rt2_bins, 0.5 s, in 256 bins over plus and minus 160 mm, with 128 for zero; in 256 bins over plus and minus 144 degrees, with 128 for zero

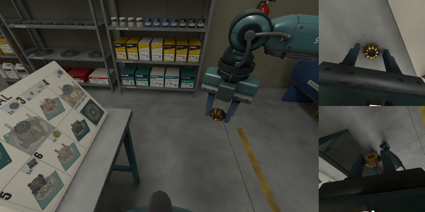R 398 -160 209, 0 0 -100, -50 -87 0, 42. L 464 540 17, 16 -17 -97, -74 -68 0, 58. Base. Camera 115 0 475, 77 0 -64, 0 -100 0

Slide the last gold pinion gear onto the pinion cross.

0 128 128 128 128 128 128 181 129 128 127 128 128 128 214 128 128 128
